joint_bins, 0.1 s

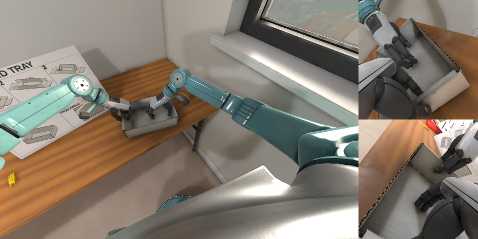R joints 56 22 -49 75 73 -70 -48, 541 -81 17, 1 1 -100, 17 98 1, 65, tips 16 5 124, 21 85 125, 5 85 125. L joints 81 22 -83 66 98 -62 -52, 559 80 45, 0 12 -99, -3 99 12, 5, tips 15 -33 124, 17 -59 124, 6 -45 63. Torso joints 263. Base. Camera 150 -26 527, 53 -21 -82, -37 -93 0

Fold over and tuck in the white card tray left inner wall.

128 128 128 128 128 128 128 171 128 128 128 128 128 128 128 128 128 121 132 136 129 136 131 117 1 128 128 128 128 128 128 128 128 128 128 128 128 128
